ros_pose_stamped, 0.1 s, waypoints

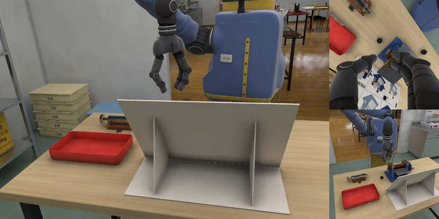R 754 -96 205, 1 1 -100, -80 60 0, 37, tips 0 -31 177, 15 29 178, -15 29 178. Camera 1589 312 492, -82 -43 -38, -44 89 -7
pose: {position: {x: 0.7540, y: -0.0955, z: 0.2046}, orientation: {x: -0.448, y: 0.894, z: 0.004, w: 0.007}}
gripper: {position: 0.0373}
thumb: {thumb_x: 0.0000, thumb_y: -0.0309, thumb_z: 0.1770}
index: {index_x: 0.0152, index_y: 0.0286, index_z: 0.1780}
middle: {middle_x: -0.0152, middle_y: 0.0294, middle_z: 0.1782}

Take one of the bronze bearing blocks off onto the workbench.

pose: {position: {x: 0.7431, y: -0.0507, z: 0.1946}, orientation: {x: -0.137, y: 0.991, z: 0.005, w: 0.004}}
gripper: {position: 0.0369}
thumb: {thumb_x: 0.0000, thumb_y: -0.0300, thumb_z: 0.1761}
index: {index_x: 0.0152, index_y: 0.0276, index_z: 0.1770}
middle: {middle_x: -0.0152, middle_y: 0.0297, middle_z: 0.1783}
